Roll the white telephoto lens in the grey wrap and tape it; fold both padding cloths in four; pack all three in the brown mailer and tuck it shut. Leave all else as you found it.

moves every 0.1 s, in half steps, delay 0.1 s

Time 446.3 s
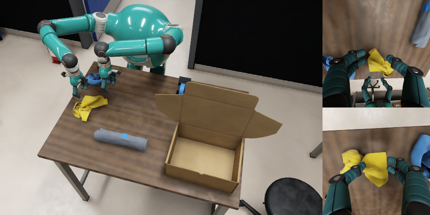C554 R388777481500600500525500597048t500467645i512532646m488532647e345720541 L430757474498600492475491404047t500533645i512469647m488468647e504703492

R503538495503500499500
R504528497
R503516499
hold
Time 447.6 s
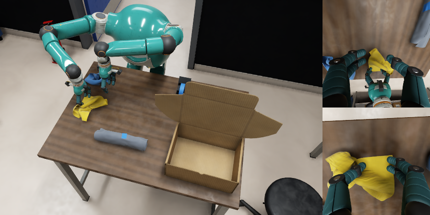C554 R389792479500600502525498597047t500468645i512532646m488532647e346725537 L430756474498600492475491404047t500533645i512469647m488468647e504703492

R499512502
R499510502
Rt500498502
R499508502
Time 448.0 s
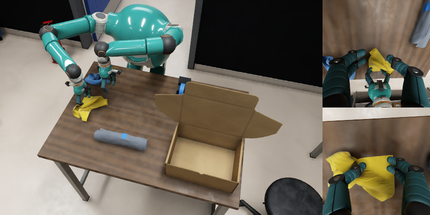C554 R389792479500600501526499597047t500468645i512532646m488532647e346725537 L430757474498600492475491404047t500533645i512469647m488468647e504703492

Rt500497502
hold
hold
Rt500496501
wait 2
R500510500t500502500i500498500m500498500
Rt500508498i500494499m500494499
R500508500t500513497i500491498m500490498
Rt500512497i500491498m500491498
Rt500497502i500501501m500501501
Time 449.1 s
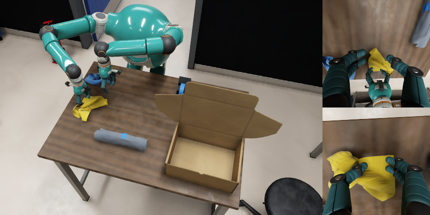C554 R389792478500600501525499597037t500474644i512528646m488527646e346725537 L430757474498600492475491404047t500533645i512469647m488468647e504703492

R499506502t500491503
R499508502i500503502m500503502
Rt500491503
R498510499t500498502i500499500m500498500
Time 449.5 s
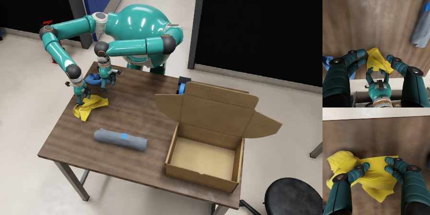C554 R389792479500600502525498597033t500477644i512527646m488527646e346725537 L430756474498600492475491404047t500533645i512469647m488468647e504703492

Rt500504500i500495499m500495499
R498510499t500510498i500491498m500491498
R497508501t500507498i500493498
R499508502t500508498i500493498m500493498
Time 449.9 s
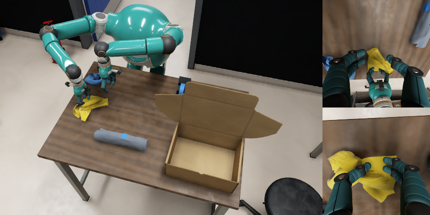C554 R389792478500600502525498597023t500482643i512521645m488521646e346725537 L430757474498600492475491404047t500533645i512469647m488468647e504703492

Rt500503500i500497500m500497500
R499506502t500500502i500499501m500499501
R499508502t500497502i500501501m500501501
Rt500497502i500501501
R499510502
Rm500501501
Rt500494502i500502501m500502501
Rt500492502i500503501m500504501
Rt500491502i500504501
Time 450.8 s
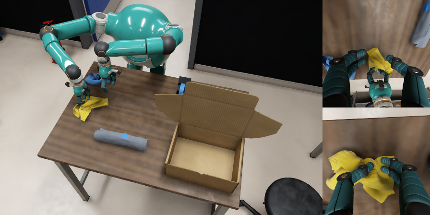C554 R389792478501600502525498597015t500486643i512518645m488517645e346725537 L430756474498600492475491404047t500533645i512469647m488468647e504703492

Rt500491503m500505501
R497508501t500490503i500504501m500505501
Rt500497502i500500501m500500501
R498510499t500503500i500496499m500495499
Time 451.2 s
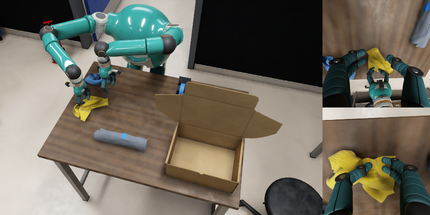C554 R389792478501600502525498597021t500482643i512520646m488520646e346725537 L430756474498600492475491404047t500533645i512469647m488468647e504703492

Rt500509498i500491498m500490498
Rt500511496i500489496m500489496
R499508502t500513495i500488496m500489496
Rt500507498i500493498m500493498
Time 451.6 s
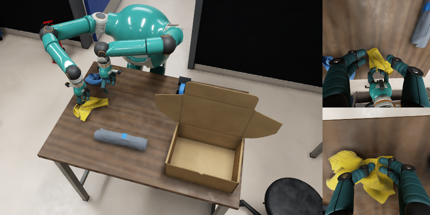C554 R389793478500600502525498597004t500491641i512512643m488512643e346725537 L430757474498600492475491404047t500533645i512469647m488468647e504703492

R500506500t500503500i500496500m500496500
Rt500500501i500498501m500499501
R498508499t500498502i500500502m500501502
Rt500497503i500501502m500502502
hold
Rt500496502
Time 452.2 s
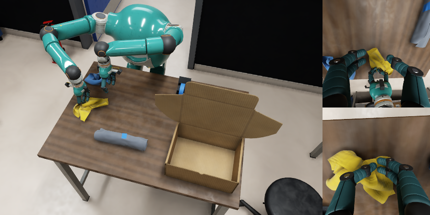C554 R389793478501600502525498597000t500493642i512510644m488509644e346725537 L430756474498600492475491404047t500533645i512469647m488468647e504703492

Rt500500501i500499501m500499501
R498510499
Rt500504499i500495499m500496499
R498508499t500510496i500491497m500491497
Rt500515492i500486494m500487494
Rt500515492i500486494m500487495
R498508499t500517490i500484493m500486493
Ri500483493m500485493
R498510499t500518490
hold
